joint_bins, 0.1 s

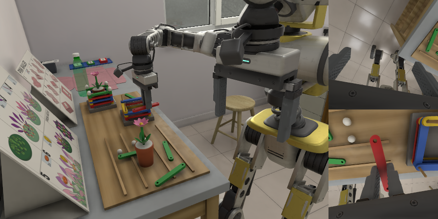R joints 115 78 -108 122 -82 93 53, 348 -327 1001, 0 1 -100, -17 -98 -1, 14. L joints 129 31 -109 87 -57 95 -127, 447 140 1153, 0 0 -100, 0 -100 0, 110. Torso joints 409. Base. Camera 770 339 1355, -54 -72 -43, -78 62 -7

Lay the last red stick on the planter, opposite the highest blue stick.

129 135 131 123 126 134 128 24 128 128 128 128 128 128 128 255 128 128 128 128
